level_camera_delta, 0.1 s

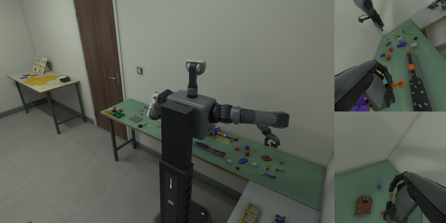R 789 965 1266, -1 100 0, 92 1 -38, 13, tips 17 26 108, 26 67 109, 6 44 75, -13 40 67. L 346 1009 1480, 1 100 0, -98 1 20, 0, tips 17 -35 107, 24 -52 108, 6 -45 64, -14 -43 56. Base. Camera 1889, 0 46 89, 100 0 0

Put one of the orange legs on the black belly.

R501501500500500500501t500500500i500500500m500500500r500500500 L498531496500497500500t502493497i499506496m500500500r500500500 B500500500
